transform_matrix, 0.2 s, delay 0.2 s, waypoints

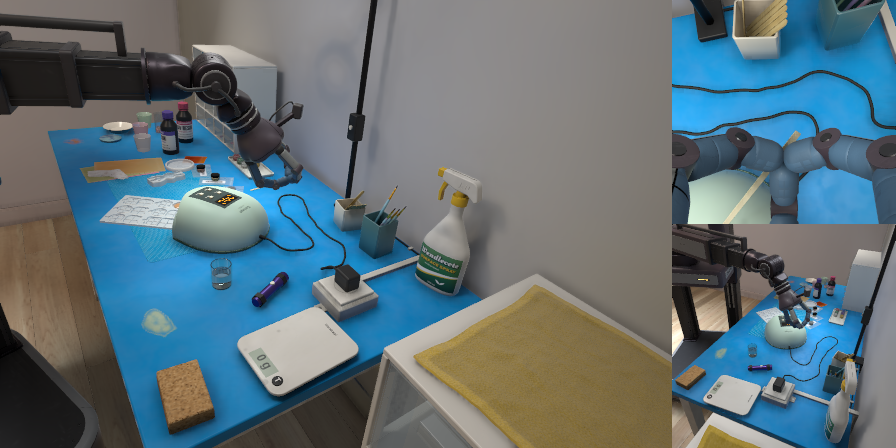R 451 599 810, 29 51 -81, 50 -80 -33, 1, tips 0 -9 132, 7 5 132, -6 4 132. Camera 941 -5 1170, -45 74 -50, 81 57 11
matrix: 0.815 0.502 0.290 0.451 0.311 -0.800 0.513 0.599 0.489 -0.328 -0.808 0.810; gripper: 0.001; thumb: 0.000 -0.009 0.132; index: 0.007 0.005 0.132; middle: -0.006 0.004 0.132

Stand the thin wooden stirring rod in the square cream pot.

matrix: 0.482 0.781 0.397 0.480 0.377 -0.594 0.710 0.698 0.791 -0.193 -0.581 0.866; gripper: 0.000; thumb: 0.000 -0.007 0.131; index: 0.004 0.002 0.130; middle: -0.004 0.003 0.130
